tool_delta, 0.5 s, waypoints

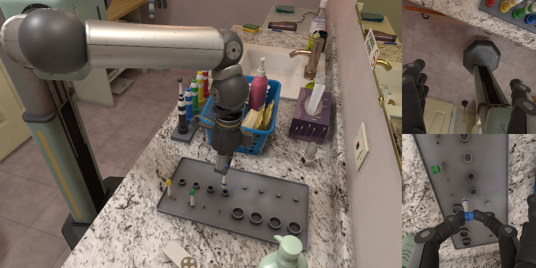R 62 528 500, 2 100 5, 40 -5 92, 6, tips 0 -13 144, 23 90 139, 0 11 146, -23 92 138. L -169 324 1110, 0 100 0, -6 0 -100, 126, tips 0 76 145, 23 -74 147, 0 -74 147, -23 -74 147. Base. Camera 670, 0 64 77, 100 0 0

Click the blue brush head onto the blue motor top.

R585602431501504437494t500528483i500488506m500457468r500491505 L500499500500500500500 B500500500
